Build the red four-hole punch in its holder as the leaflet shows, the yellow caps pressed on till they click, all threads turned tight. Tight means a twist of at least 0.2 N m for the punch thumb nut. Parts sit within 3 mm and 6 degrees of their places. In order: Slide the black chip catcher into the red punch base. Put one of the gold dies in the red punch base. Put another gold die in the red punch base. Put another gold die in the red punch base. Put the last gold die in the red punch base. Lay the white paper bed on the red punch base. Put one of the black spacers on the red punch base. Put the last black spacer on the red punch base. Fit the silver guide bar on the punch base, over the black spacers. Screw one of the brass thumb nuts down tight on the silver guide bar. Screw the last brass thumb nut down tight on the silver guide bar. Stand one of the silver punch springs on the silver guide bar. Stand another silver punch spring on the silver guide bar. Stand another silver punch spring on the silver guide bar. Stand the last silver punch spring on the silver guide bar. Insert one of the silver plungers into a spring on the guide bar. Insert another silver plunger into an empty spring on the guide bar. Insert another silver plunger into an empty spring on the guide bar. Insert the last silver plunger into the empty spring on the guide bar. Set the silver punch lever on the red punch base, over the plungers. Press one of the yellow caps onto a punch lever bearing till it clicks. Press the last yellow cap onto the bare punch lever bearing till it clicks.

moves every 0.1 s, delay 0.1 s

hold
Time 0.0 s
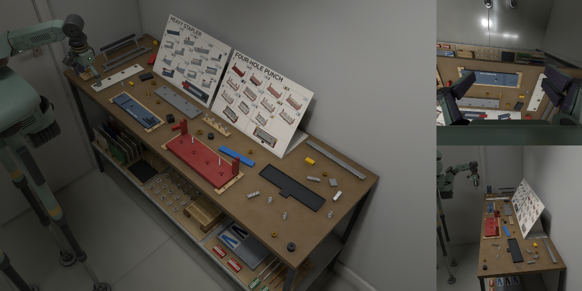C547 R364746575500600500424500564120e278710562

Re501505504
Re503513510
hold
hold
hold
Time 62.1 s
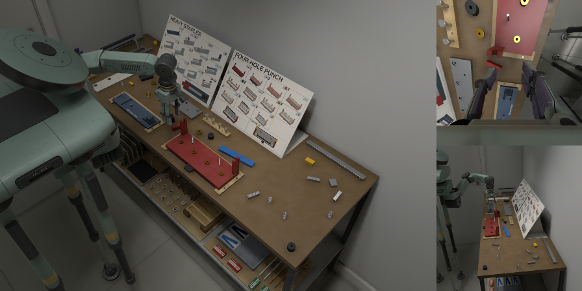C547 R450767545500600500443500418055e362715553

R469505544501484500500
R469505545501484500500
R469504545501484500500
R468504545501484500500
R469504544501484500500
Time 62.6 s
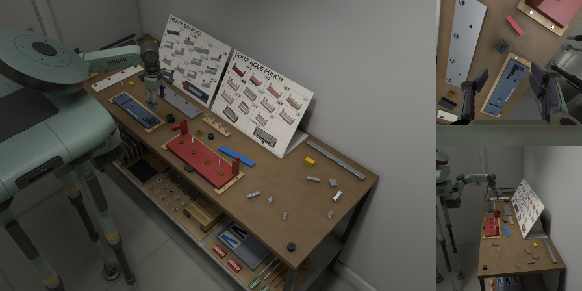C547 R433769570501600500470501405080e347720546

R469504545501484500500
R470504544502484500500
R469505544502484500500
R469504545501484500500
R470504544501484500500
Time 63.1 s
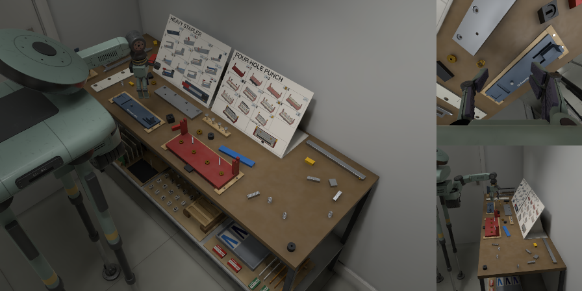C547 R415772594501600502501502400080e341723542

R470504545502484500500
R470504545502484500500
R470504545501484500500
R470504544501484500500
R470504545502484500500
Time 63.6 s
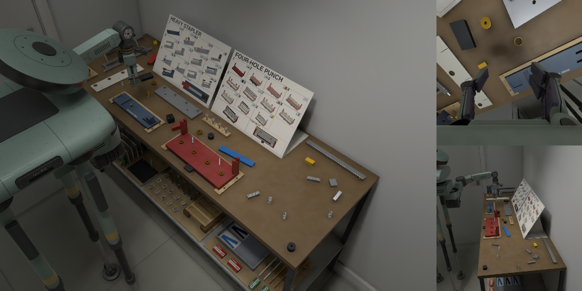C547 R398774619502600502531502405080e343725545

R470504545502484500500
R470504545502484500500
R470504546502484501500
R471507545501485501500
R478518535500488501500
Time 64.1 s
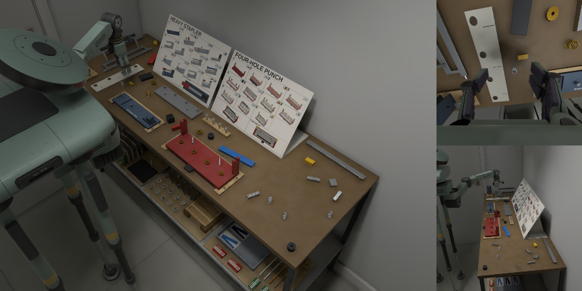C547 R381776643501600503558502419080e354728553

R484530525499491501500
R492532514498495501500
R499526506
R502516502500500501500
hold
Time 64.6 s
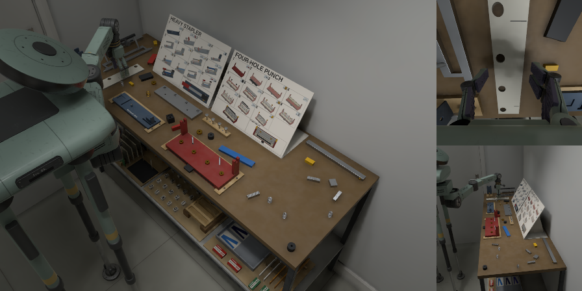C547 R375790652500600500567500426080e370736562

hold
hold
R500505501
R501510502
R501512501
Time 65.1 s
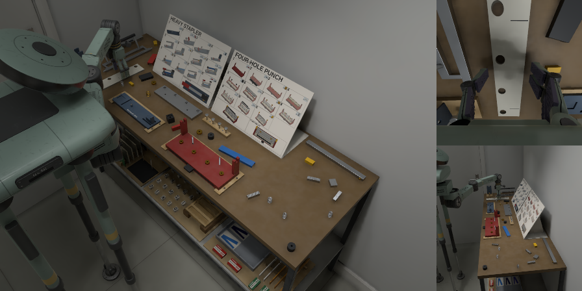C547 R375792652500600500567500426080e370737562

R500510501
R500506500
hold
R500500500
hold
R500500500500500500460
R500500500500500500460
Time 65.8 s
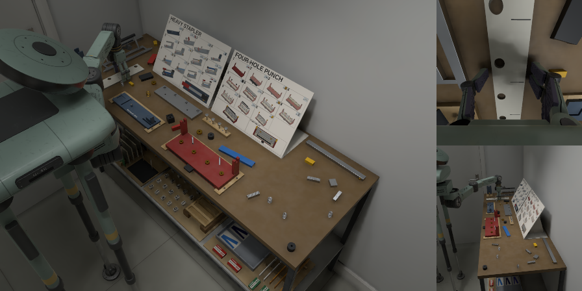C547 R375795653500600500567500426080e370739562

R500500500500500500460
R500500500500500500460
R500500500500500500460
R500500500500500500490
R500500500500500500490
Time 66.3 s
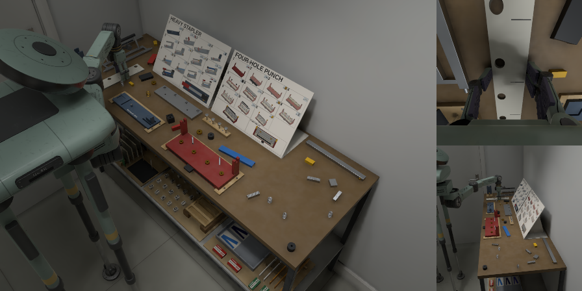C547 R375795653500600500567500426064e370739562

R500500500500500500490
hold
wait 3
R500487500501500500500
R501472500502501500500
R503458495503502500500
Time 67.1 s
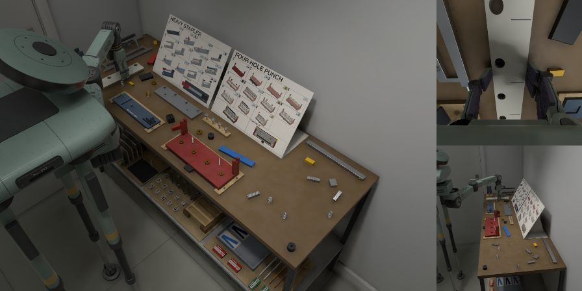C547 R375792653500600501567501426064e370738562

R508453489503503500500
R517463476501507500500
R526478464499510499500
R529487457499512500500
R531489455498513500500
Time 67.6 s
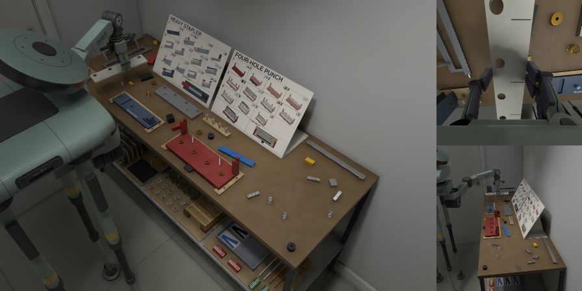C547 R384774640500600505557504418064e356727554

R531491455498513499500
R531492455498513499500
R531492455498513500500
R532491455497513500500
R533491455497513500500
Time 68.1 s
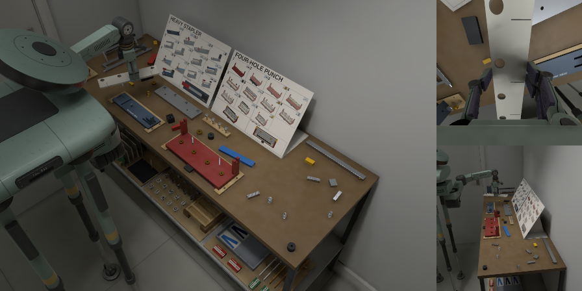C547 R401769616500600504535504406064e344722545

R533491455498514500500
R532492455498514500500
R531492456498513500500
R532492455498513500500
R533493455498513500500
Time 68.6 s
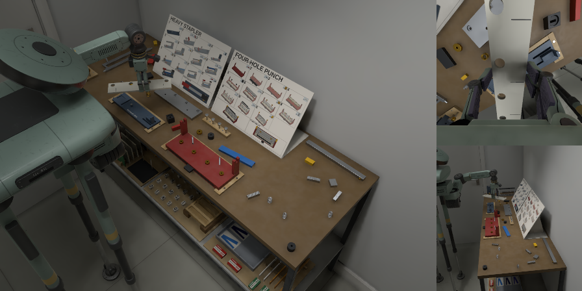C547 R418765591500600502511502401064e343718542

R533494455499513500500
R532496455499513500500
R533498454498514500500
R533499455499513500500
R532500456499513499500
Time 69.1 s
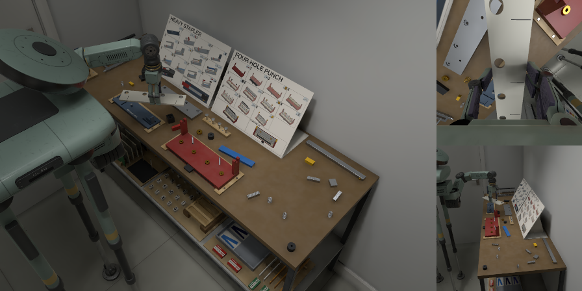C547 R436763566499600501486500401064e348715545

R533500455499514499500
R533501455499513499500
R532502456499513500500
R532501455499513500500e537501518
R532501455499513499500e543509521
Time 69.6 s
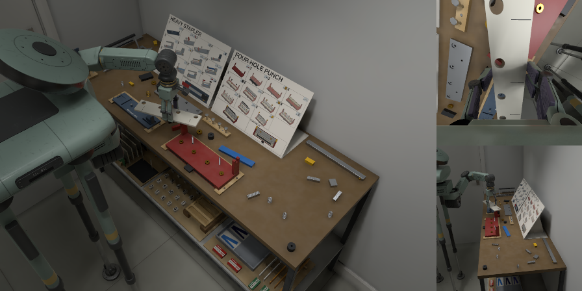C547 R453763542499600501461500408064e362711551

R532502455499513499500e546503517
R532502455499513500500e550496512
R532501455500513500500e555505513
R532502455500513499500e559507509
R531507457499512499500
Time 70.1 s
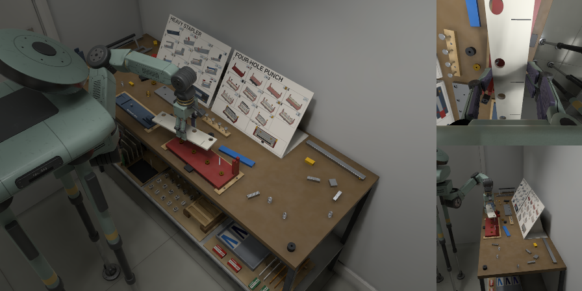C547 R471764517500600501440500420064e389712560

R528514460499511500500
R519529473500508500500
R511542486500505499500
R504539496
R500529499
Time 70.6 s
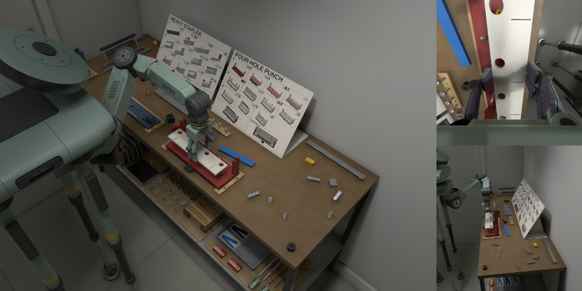C547 R481779502500600500428500430064e413715560

R500515500
hold
R500500501
hold
hold
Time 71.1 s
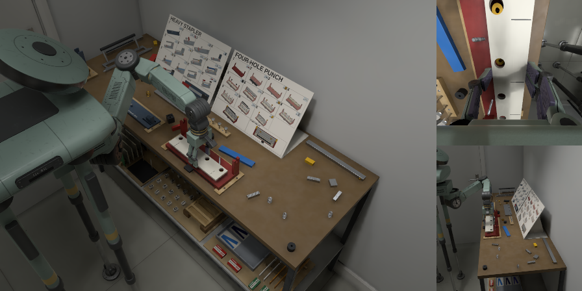C547 R481785502500600500428500430064e413718561

hold
R500503501
R500507501
R500508501
R500507500
R500506500
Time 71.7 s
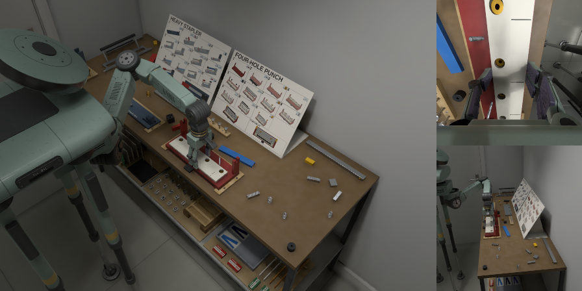C547 R481788502500600500428500430064e414719562

R500506500
hold
hold
hold
R500501500500500500510
hold
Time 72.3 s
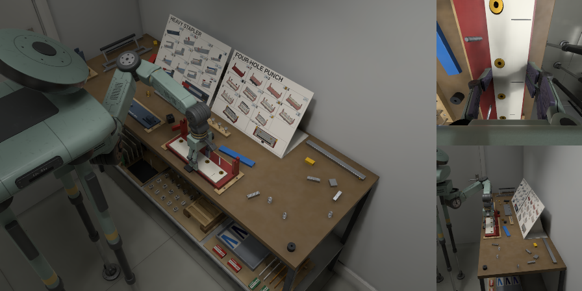C547 R481789502500600500428500430064e414720562

hold
hold
R500493500
R500480500
R503471493500500500467
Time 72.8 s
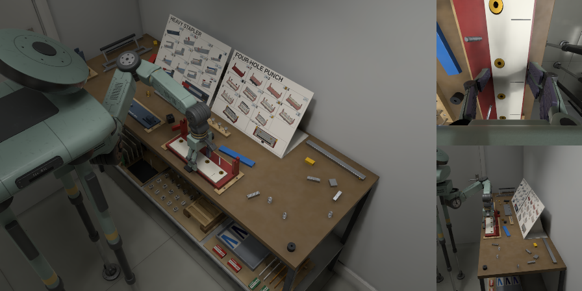C547 R481789502500600500428500430074e414720562

R507468479e518487492
R512475465e538499490
R517488455e550502486
R519498449
R520500449e554500475
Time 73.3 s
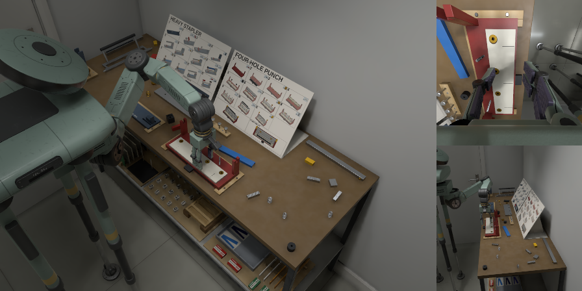C547 R486776488500600500428500430051e428716557

R522500450e555510473
R526501450499500500500e552507468
R530501453e546500464
R532500457e539498463
R536500459e537500461
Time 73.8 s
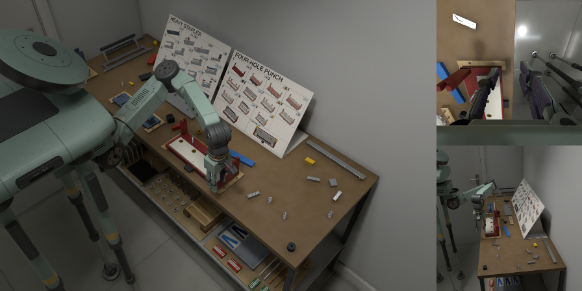C547 R500776461499600500429500430041e456717540

R540500462
R543500464
R543500467
R544500466
R544500466
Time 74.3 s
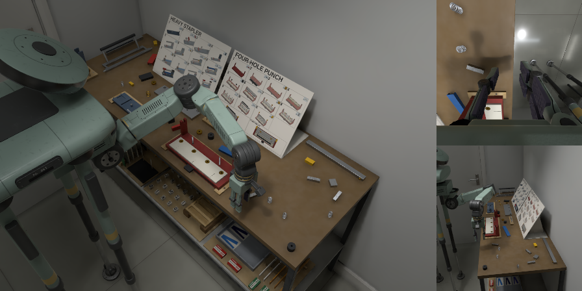C547 R521776440499600500429499430041e475718517

R544500467
R545500467
R545501467
R545501467
R541507470
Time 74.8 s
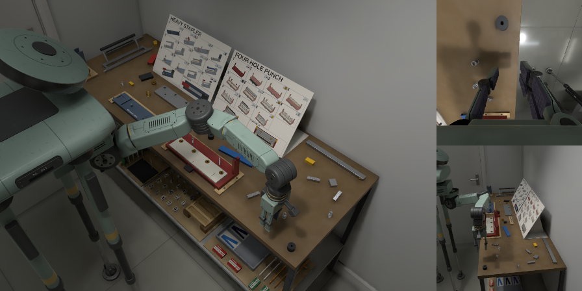C547 R545776421498600500429499430041e485723488

R534518475
R525527483
R512528493
R504521500
R502509502
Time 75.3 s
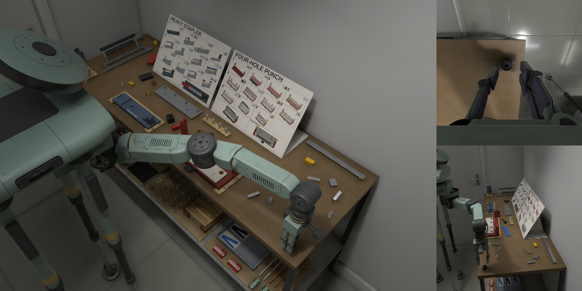C547 R560786409499600500428499430041e487732462

R501502501
hold
hold
R502505501
R503510501
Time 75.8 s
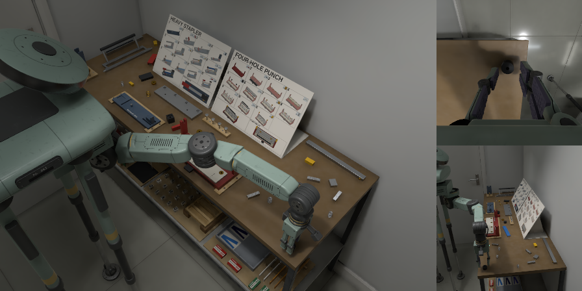C547 R560788410500600500428500430041e487733463

R502512501
R501511500
hold
R500502500
R500500500500500500460
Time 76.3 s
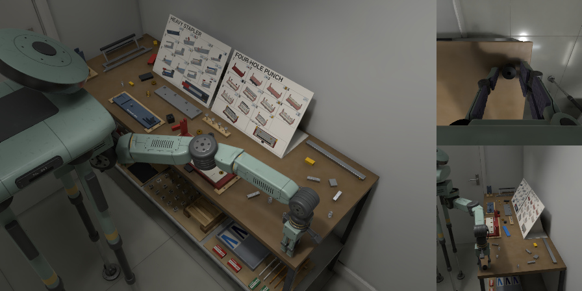C547 R561793410500600500428500430041e488735463

R500500501500500500460
R500500500500500500460
hold
hold
hold
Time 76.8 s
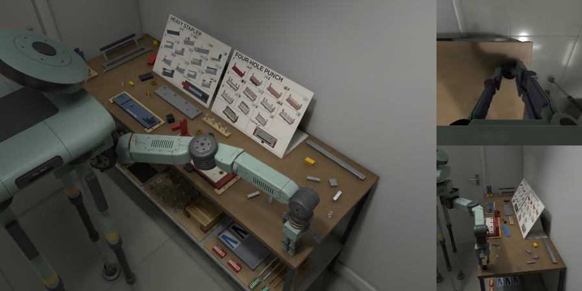C547 R561793410500600500428500430026e488735463

hold
hold
R500488500500500499500
R500474501499500498500
R498461503498500498500
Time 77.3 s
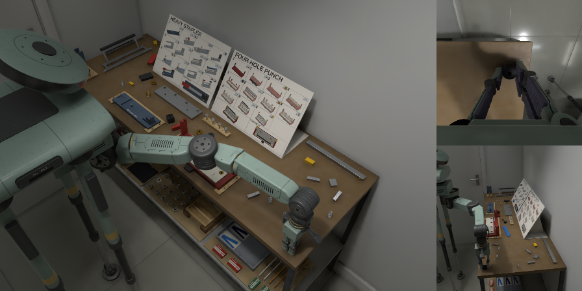C547 R561791410500600500428500430025e487734463

R495456507498500498500
R488462518
R479472531e495476551
R474484539
R472490542500500502500
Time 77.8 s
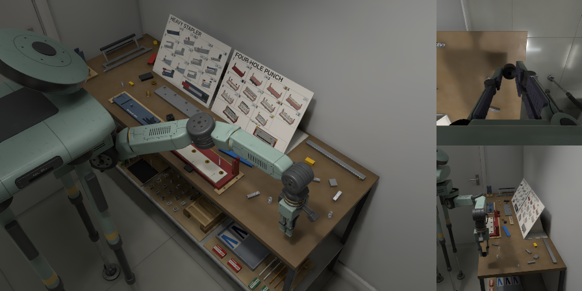C547 R555771418505600498428502430025e486722479

R471493544
R471493543500500503500
R471493542501500503500
R472493542
R471493543
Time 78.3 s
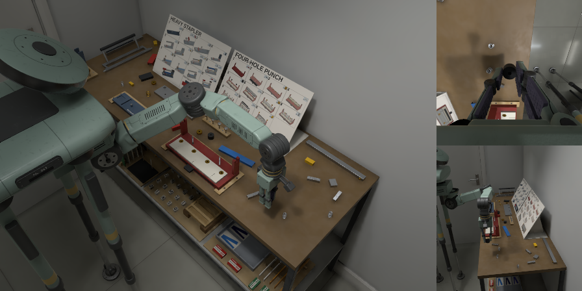C547 R540767441503600498428501430025e477715509

R471493544501500502500
R471494544
R472494542
R471494544500500502500
R471495543
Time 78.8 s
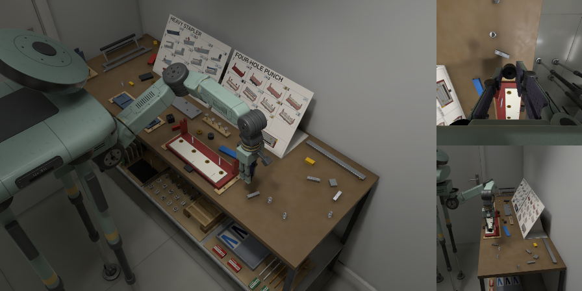C547 R524763465502600499428501430025e462711531

R471497543
R471499544
R471500543
R472502542
R477514535
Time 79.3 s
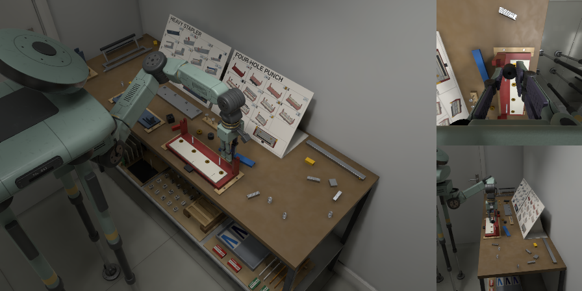C547 R508761488501600499428500430025e441712549

R483526526501500501500
R491528514
R497524505
R500513500
hold
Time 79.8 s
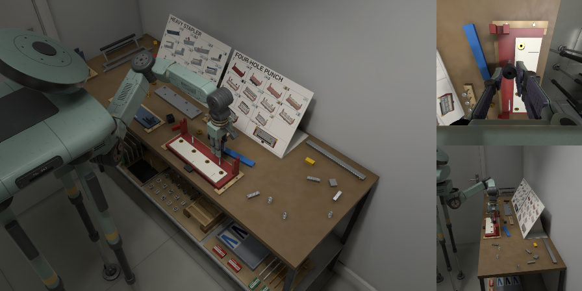C547 R500772500500600500428500430025e430718557

hold
R500500500
R500501500
R501504500
R501507500
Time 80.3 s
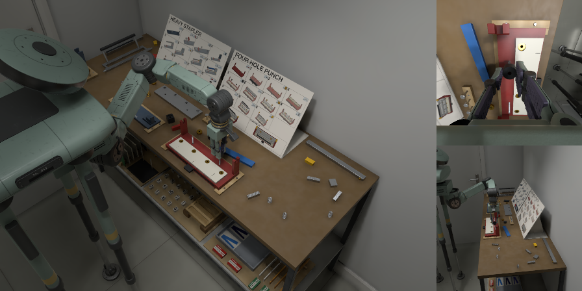C547 R500774500500600500428500430025e430718557

R501508500
R500507500
hold
hold
hold
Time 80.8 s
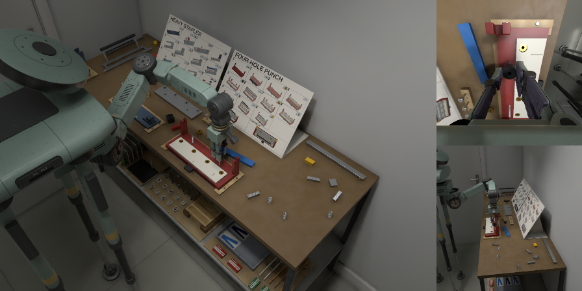C547 R500777500500600500428500430025e431720557

R500507500
R500515500
R500519499
R500518500
R500515500
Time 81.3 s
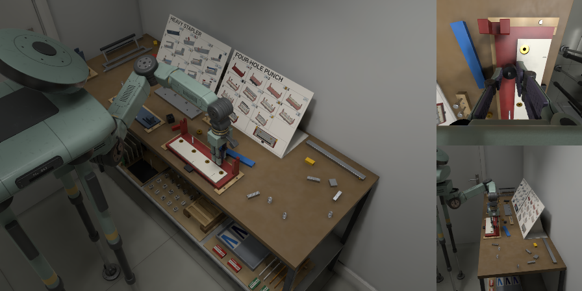C547 R500784500500600500428500430025e431722558

R500510500
R500505500
hold
hold
R500501500500500500511
hold
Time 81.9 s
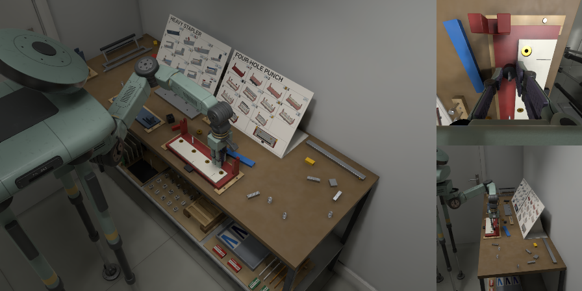C547 R500787500500600500428500430025e431724558

hold
hold
R500493500
R500480500
R498469507500496500505
